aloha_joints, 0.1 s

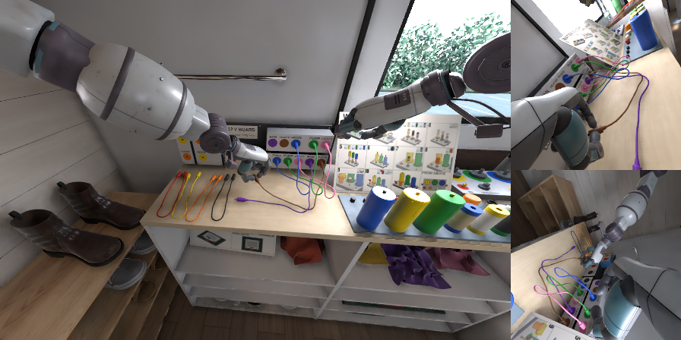R joints 151 75 -99 120 102 -48 -54, 707 -280 254, 64 -6 -76, 9 100 -1, 14, tips 24 34 133, 26 82 135, 8 55 93. L joints 162 24 -143 107 94 -9 18, 770 -1 57, 16 -1 -99, -50 86 -9, 1, tips 25 -43 134, 27 -72 133, 9 -56 78. Torso joints 289. Base. Head 0 35. Camera 262 -1 455, 81 0 -58, 0 -100 0
[2.823, 0.424, -2.494, 1.864, 1.633, -0.155, 0.306, 0.01, 0.025, -0.043, 0.134, 0.027, -0.072, 0.133, 0.009, -0.056, 0.078, 2.629, 1.313, -1.733, 2.091, 1.781, -0.832, -0.937, 0.11, 0.024, 0.034, 0.133, 0.026, 0.082, 0.135, 0.008, 0.055, 0.093, 0.289, 0.000, 0.000, 0.000, -0.002, 0.619]

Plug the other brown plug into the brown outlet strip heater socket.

[2.735, 0.440, -2.416, 1.795, 1.711, -0.276, 0.248, 0.00, 0.025, -0.050, 0.129, 0.028, -0.066, 0.131, 0.009, -0.056, 0.077, 2.630, 1.315, -1.732, 2.091, 1.783, -0.833, -0.938, 0.12, 0.025, 0.034, 0.133, 0.026, 0.082, 0.135, 0.008, 0.055, 0.093, 0.288, 0.000, 0.000, 0.000, -0.001, 0.620]
